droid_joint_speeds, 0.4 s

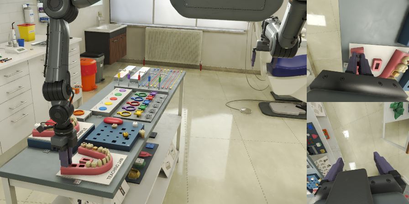R joints 32 -2 -3 69 2 -101 2, 605 -213 305, 0 0 -100, 0 -100 0, 94. L joints -31 66 -79 76 21 -8 -14, -142 515 47, 0 0 -100, 99 -12 0, 12. Torso joints 786. Base. Camera -1032 -28 690, 91 22 -37, 24 -97 3

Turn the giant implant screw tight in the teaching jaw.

[0.00, 0.00, 0.00, 0.00, 0.00, 0.00, 0.00, 0.00, 0.37, 0.00, -0.55, -0.03, 0.14, -0.06, -1.92, 0.92, 0.001, 0.000, 0.000, 0.000]
